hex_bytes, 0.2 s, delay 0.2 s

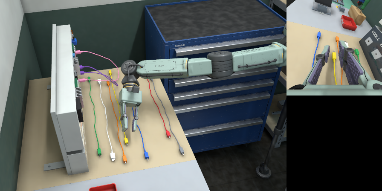R -76 850 882, -2 45 -89, -94 -31 -14, 24. Base. Camera 914, -2 62 78, 100 3 0

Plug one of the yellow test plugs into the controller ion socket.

73880188A7DB81D80ECC7800800800
